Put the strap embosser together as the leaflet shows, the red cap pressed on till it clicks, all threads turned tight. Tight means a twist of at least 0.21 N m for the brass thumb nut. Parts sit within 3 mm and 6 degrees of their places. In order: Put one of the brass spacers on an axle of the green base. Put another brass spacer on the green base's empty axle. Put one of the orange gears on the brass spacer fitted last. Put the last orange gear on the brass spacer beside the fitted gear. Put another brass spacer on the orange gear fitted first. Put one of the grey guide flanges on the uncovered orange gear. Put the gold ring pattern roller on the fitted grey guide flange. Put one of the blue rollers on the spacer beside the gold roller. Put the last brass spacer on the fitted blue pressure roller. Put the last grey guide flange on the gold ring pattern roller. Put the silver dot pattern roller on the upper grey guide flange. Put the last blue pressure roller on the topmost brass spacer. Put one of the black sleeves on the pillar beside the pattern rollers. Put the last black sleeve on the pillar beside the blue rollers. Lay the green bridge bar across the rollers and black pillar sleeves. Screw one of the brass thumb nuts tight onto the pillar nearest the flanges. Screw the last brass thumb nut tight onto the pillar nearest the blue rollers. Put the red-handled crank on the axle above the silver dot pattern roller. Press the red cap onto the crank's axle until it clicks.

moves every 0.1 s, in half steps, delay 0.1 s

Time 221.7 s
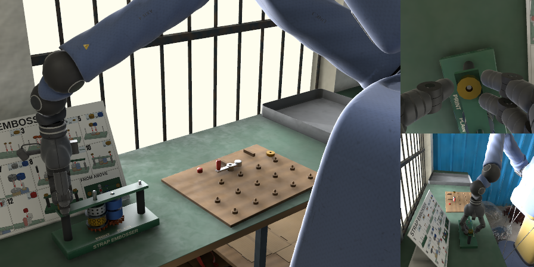C523 R416656509500600500466500594030t500473676i515525678m485526678e518522527

R502498500500510500500t500504500m500495500e496522521
R502498498500516500500t500504500i500495500m500495500e496522521
R502498498500536500500t500501500i500495500m500495500
R500498498500560500500t500499500i500499500m500499500
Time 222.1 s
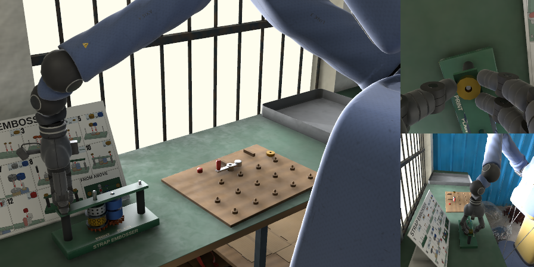C523 R416656509500600500475500597021t500477677i515520678m485520678e518525532

R500498498500584500500t500503499i500499499m500498499
R500498498502602500500t500507498i500497498m500496498
R500498500502610500500t500509497i500495498m500494497
R500498500500612500500m500494498
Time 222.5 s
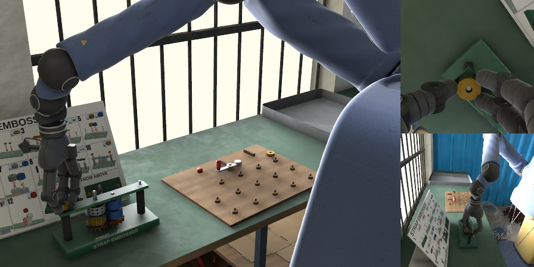C523 R415656509500600500539500592020t500478676i515519678m485520678e517533539

R500498500500602500500m500493498
R502498500502590498500e492532514
R502496500502586498500
R500496498502594500500m500494498e492532514
